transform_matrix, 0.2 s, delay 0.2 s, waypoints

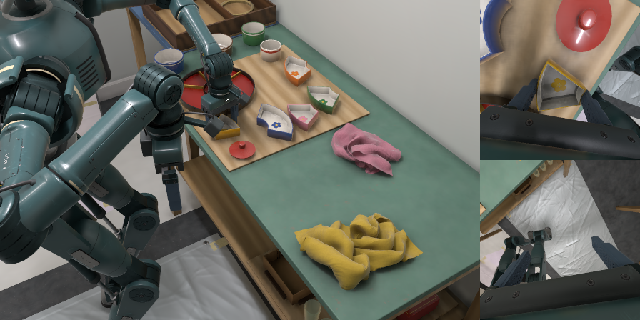R 304 -372 328, 0 0 -100, 0 -100 0, 110. L 429 132 36, -1 -1 -100, -85 -52 1, 75. Base. Camera 361 -1051 994, 7 73 -68, 99 -12 -3
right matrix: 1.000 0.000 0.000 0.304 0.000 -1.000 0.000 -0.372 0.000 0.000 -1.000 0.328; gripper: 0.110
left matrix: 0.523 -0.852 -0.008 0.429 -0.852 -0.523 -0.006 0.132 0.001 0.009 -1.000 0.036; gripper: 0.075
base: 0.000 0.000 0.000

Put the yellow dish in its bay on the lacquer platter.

left matrix: 0.600 -0.800 -0.009 0.427 -0.800 -0.600 -0.006 0.146 -0.001 0.010 -1.000 0.084; gripper: 0.061
